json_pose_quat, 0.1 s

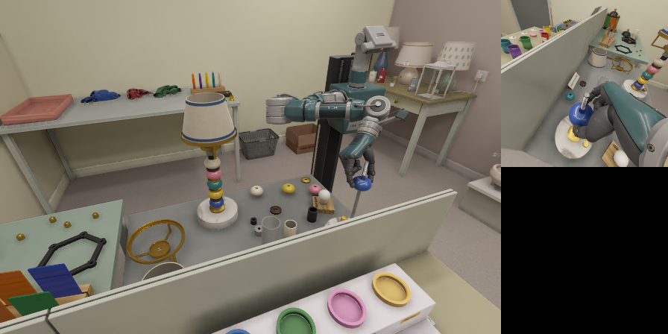R 557 -320 245, 44 5 -89, 9 -100 -1, 32, tips 16 15 124, 15 79 125, 6 45 63, -11 43 56, -22 42 51. Base. Camera 1045 -791 659, -83 22 -52, 27 96 -1
{"arm": {"position": [0.557, -0.320, 0.245], "rotation": [0.014, -0.973, -0.041, -0.229], "gripper": 0.032, "thumb": [0.016, 0.015, 0.124], "index": [0.015, 0.079, 0.125], "middle": [0.006, 0.045, 0.063], "ring": [-0.011, 0.043, 0.056], "little": [-0.022, 0.042, 0.051]}, "base": [0.000, 0.000, 0.000]}

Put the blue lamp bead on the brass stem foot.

{"arm": {"position": [0.556, -0.320, 0.185], "rotation": [0.015, -0.973, -0.041, -0.229], "gripper": 0.017, "thumb": [0.017, 0.035, 0.121], "index": [0.017, 0.057, 0.121], "middle": [0.006, 0.045, 0.062], "ring": [-0.011, 0.043, 0.055], "little": [-0.021, 0.041, 0.051]}}
